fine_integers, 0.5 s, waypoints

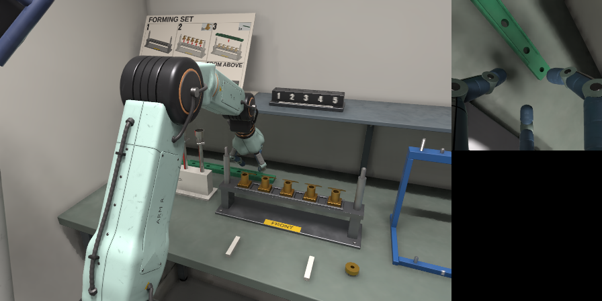R 611 5 101, 49 -1 -87, 32 -93 19, 56, tips 0 -36 147, 31 18 147, -32 18 146. Base. Camera -235 -282 558, 82 37 -42, 40 -92 -3
61106,514,10090,28900,5592,7544,5615,0,-3607,14674,3110,1776,14677,-3151,1809,14636,0,0,0

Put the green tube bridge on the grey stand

66553,4764,6909,28028,7414,7888,5657,0,-3641,14669,3163,1818,14675,-3154,1816,14630,-8,-2,0
